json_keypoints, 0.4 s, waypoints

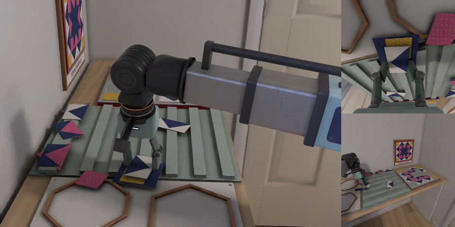R 656 191 33, 9 -18 -98, 89 46 -1, 50. Base. Camera 141 730 510, 57 -70 -44, -76 -65 4
{"arm": {"points": [645.5, 213.2, 151.0, 624.6, 175.5, 33.6, 687.1, 207.4, 33.2]}, "base": [0.0, 0.0, 0.000]}

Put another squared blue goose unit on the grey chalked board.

{"arm": {"points": [714.4, 93.7, 181.0, 711.1, 51.6, 63.9, 754.8, 101.4, 63.5]}}
